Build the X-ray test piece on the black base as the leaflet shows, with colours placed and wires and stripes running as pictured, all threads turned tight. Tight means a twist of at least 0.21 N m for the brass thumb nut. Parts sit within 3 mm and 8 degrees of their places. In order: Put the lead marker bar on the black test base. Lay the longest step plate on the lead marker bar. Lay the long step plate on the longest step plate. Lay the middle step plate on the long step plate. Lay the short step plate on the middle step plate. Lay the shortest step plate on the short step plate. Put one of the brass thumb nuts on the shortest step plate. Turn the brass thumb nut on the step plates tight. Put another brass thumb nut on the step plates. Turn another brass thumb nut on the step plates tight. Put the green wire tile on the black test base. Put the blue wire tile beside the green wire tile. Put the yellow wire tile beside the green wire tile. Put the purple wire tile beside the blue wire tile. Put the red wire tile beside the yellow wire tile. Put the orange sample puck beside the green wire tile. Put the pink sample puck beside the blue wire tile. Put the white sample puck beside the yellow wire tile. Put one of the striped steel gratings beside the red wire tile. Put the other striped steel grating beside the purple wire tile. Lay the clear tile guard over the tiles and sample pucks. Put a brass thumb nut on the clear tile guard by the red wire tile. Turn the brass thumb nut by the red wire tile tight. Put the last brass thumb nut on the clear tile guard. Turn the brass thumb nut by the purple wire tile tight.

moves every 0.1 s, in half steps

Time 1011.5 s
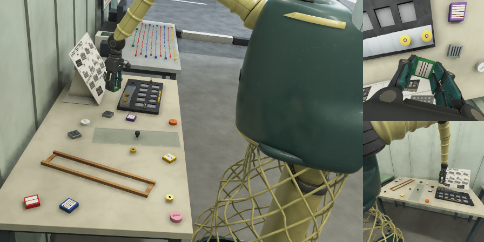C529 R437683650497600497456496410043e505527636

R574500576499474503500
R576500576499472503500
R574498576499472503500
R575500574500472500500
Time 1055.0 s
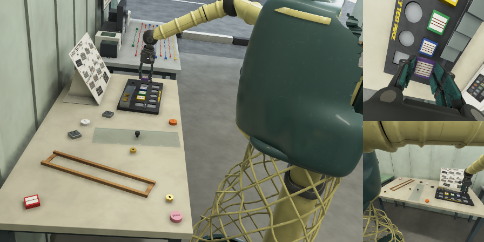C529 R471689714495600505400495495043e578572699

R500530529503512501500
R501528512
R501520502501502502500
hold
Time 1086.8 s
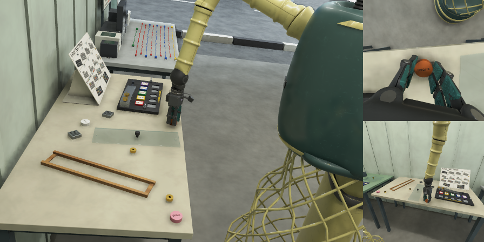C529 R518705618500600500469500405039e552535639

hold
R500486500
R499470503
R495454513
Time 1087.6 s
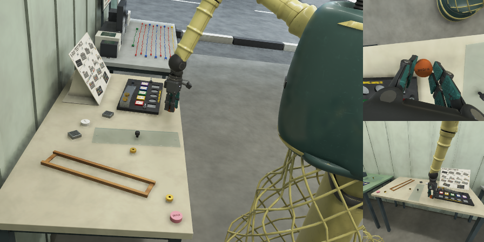C529 R512692631499600501468500405039e564528651

R457492597501504504500
R457498600502504503500e539534553
R455500601503504505500e536538548
R455500601503504505500e531538542
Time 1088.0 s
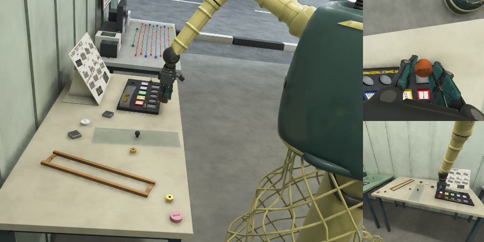C529 R502691652496600502465500406039e573535663

R457500600503504505500e527538535
R457500600502504506500
R457500597502504506500
R461500588503504505500
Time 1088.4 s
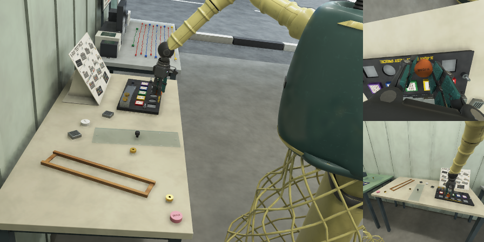C529 R493692674493600502462499408039e579545671

R467504576503502505500
R474508554503502505500e502534511
R485516535
R492518517
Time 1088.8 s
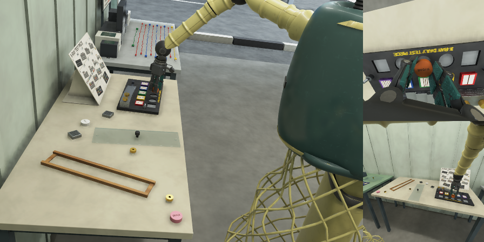C529 R488694685491600504461500408039e579553673

R496514505
R499506498
R501502497
hold
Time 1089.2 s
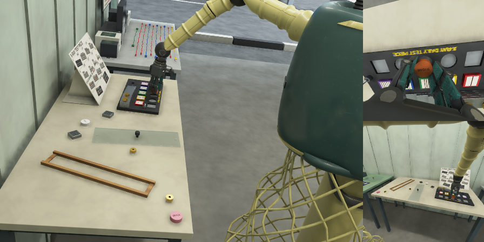C529 R488696685491599504461500408039e579554673

hold
hold
R498504497
R495512493
R497516495
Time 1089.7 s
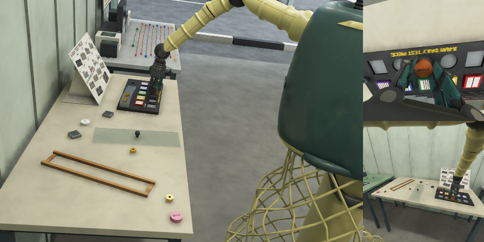C529 R487698685491600504461500408039e578555672

R499516498
R502512499
R502510496
R502504496
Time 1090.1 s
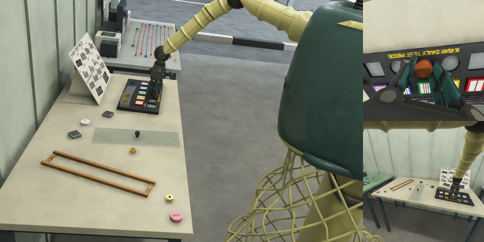C529 R487701685491600504461500408039e577557672

R504502495
R503502498498500497500
R502504499497500492500
R498506501495500489500
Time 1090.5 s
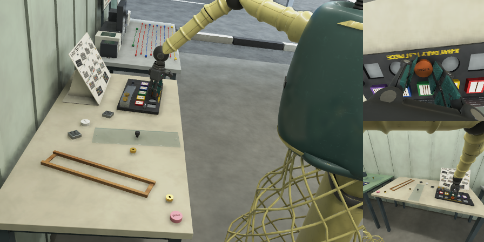C529 R487702685494600502461500408039e576559672

R497506499494500487500
R497504499496500491500
hold
hold
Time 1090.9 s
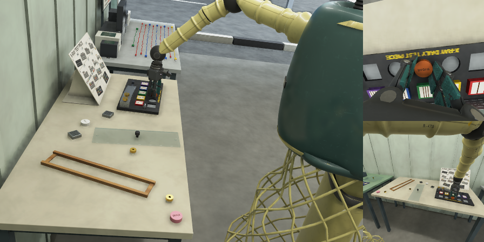C529 R487702685500600500461500408039e574562671

R502500499
R502500499500500500511
hold
hold
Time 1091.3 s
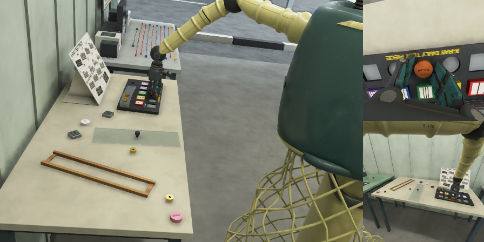C529 R487702685500600500461500408050e574562671

hold
hold
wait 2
R501486497
R500472493
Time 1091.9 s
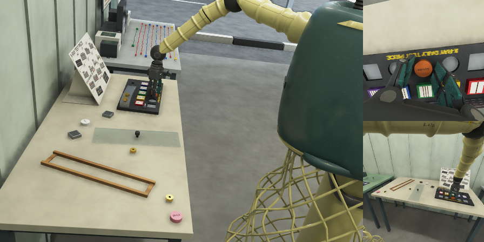C529 R487701685500600500461500408050e575562671

R502460479500498500500e509468503
R507458461500496500500e511460502
R511468434500494500500e503456493
R512480412500492500500e491456484
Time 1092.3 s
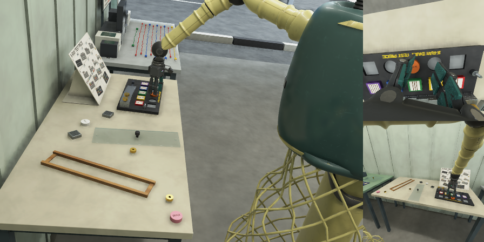C529 R489694674499600500464500407050e576553671

R514488396500490500500e483460478
R516494392499490498500e476464473
R518500388499490498500e468466464
R518500388500490500500e467468462
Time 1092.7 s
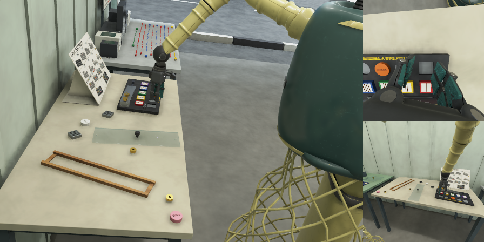C529 R492693654499600500471500404050e571544665

R518498388500488500500e465470459
R518498388499488498503e463468453
R518500388499490498500e459472448
R517500387500490500500e457476445
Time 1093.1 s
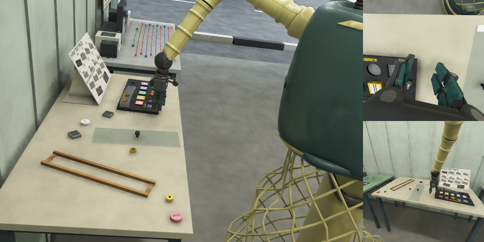C529 R497693627499600500479500402053e563537654

R517498387500488500500
R518498388499488498500
R518498388499490498500e458480432
R518498388499490498500e459482429
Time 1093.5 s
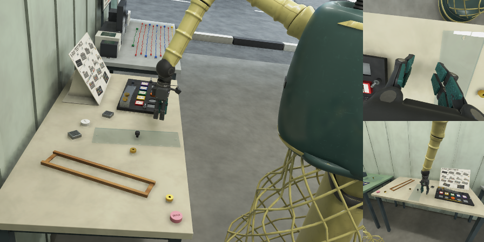C529 R501693603500600500488500401053e553532639

R516500389500490500500e458484425
R516498389500488500500
R518500388500488500500
R518498388500490500500e464488413
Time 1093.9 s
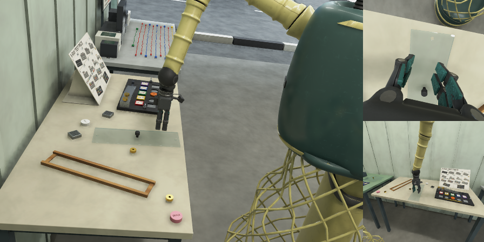C529 R505693579499600501496501400053e543528620

R518500388499490498500e468494418
R517500391499488498503e470494414
R519500390498488501503e473494412
R518500388498490501500e478496411
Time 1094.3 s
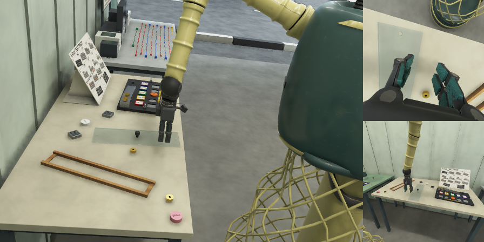C529 R509693555499600500504500400056e537526600

R518498388500490500500e481500411
R518498388500488500500
R518500388499488498500
R517500391499490498500e488508423
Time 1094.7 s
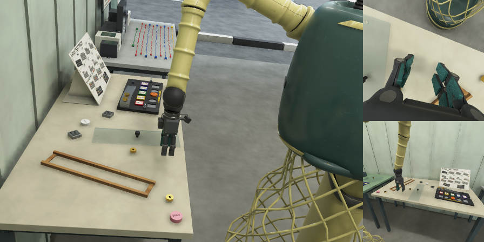C529 R513693530500600501513501401056e533526580

R516500389498490501500e491510424
R518500388498488501500
R521500389500488500500e492522445
R519500390500490500500e484548487
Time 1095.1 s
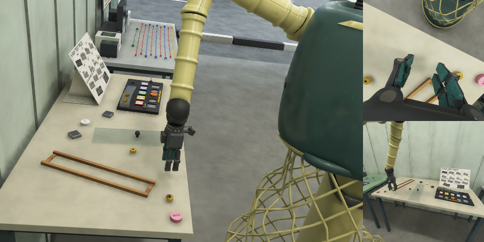C529 R517693506500600501521501402056e531530565

R517500391500490500500e480560499
R516500392499490498500e480566492
R518500388497488499500e481570486
R520502387498488501500e480586492
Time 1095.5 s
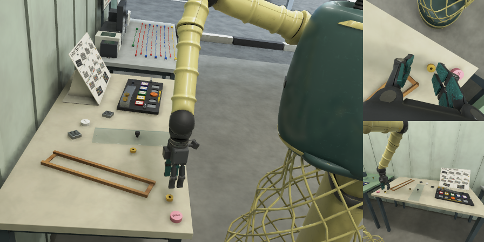C529 R521693482500600500529500404056e527544563

R517502391498490501500e483590482
R516502397498490501503e487588475
R517500408498490501500e492576471
R515500422500492500500e495568479
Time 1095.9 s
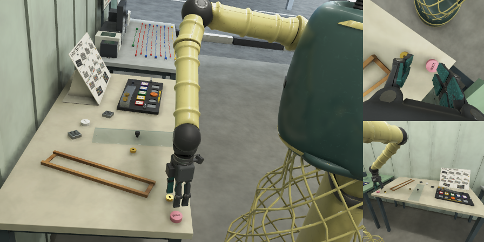C529 R524693463500600500535500406059e524562559

R509500446e497558485
R506502469498498501500e498540494
R502502489498498501500e499516503
Re500506500
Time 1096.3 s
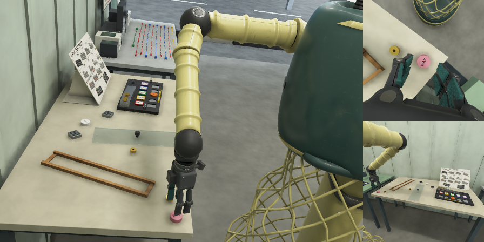C529 R526693455500600500537500407059e524571557

R502498499
hold
hold
hold
R500516500
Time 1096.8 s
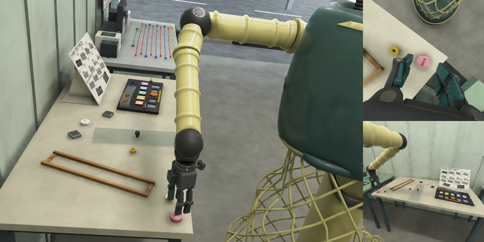C529 R526693455500600500538500407059e524571557

R500534500e499528496
R502546499e501554504
R500550500e501570512
R501542502e502556506
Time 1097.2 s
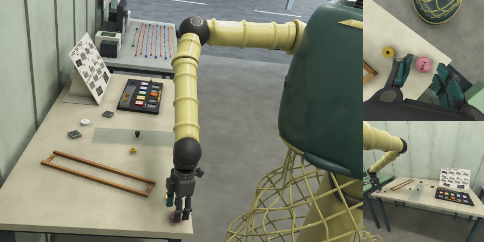C529 R526700455500600500538500407059e524581557

R500526500e502528499
R500512500e501506497
Re500504500
R500500500
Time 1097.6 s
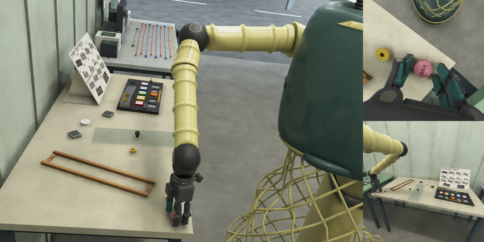C529 R526706455500600500538500407059e524585558

hold
R500500500500500500470
hold
hold
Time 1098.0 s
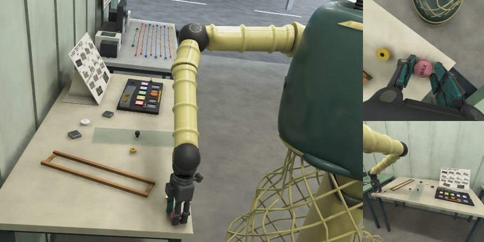C529 R526706455500600500537500407039e524585558

hold
hold
hold
R500486500
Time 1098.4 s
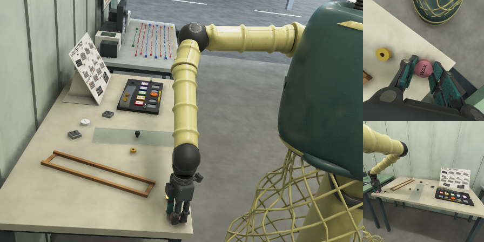C529 R526705455500600500537500407039e524585558

R499472503
R499454516500498500500e497470524
R497446531500496500500e497462541
R490450556500492500500e496454558
